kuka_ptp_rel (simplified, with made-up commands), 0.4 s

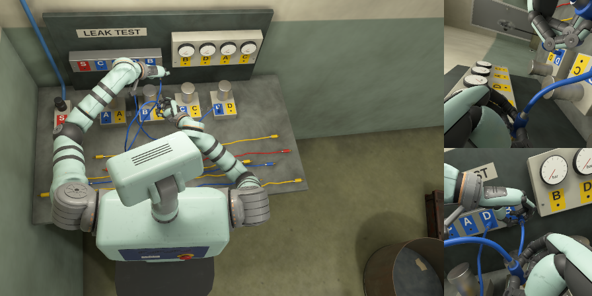R joints 28 17 -36 113 27 -65 113, 482 38 188, 22 85 -48, 96 -26 -2, 0, tips 14 27 89, 17 49 91, 4 31 63. L joints 59 28 -37 76 85 -60 -36, 619 27 210, 51 -12 -85, -11 97 -20, 0, tips 14 -27 90, 15 -49 92, 5 -28 67. Torso joints 336. Base. Camera -205 -12 1340, 40 -15 -90, -6 -99 14

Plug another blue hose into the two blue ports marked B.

R: PTP_REL {A1 0.03, A2 -0.24, A3 -0.79, A4 -5.79, A5 -2.39, A6 6.83, A7 -2.35}
L: PTP_REL {A1 0.05, A2 -0.06, A3 -0.03, A4 -0.07, A5 -0.04, A6 0.00, A7 0.02}
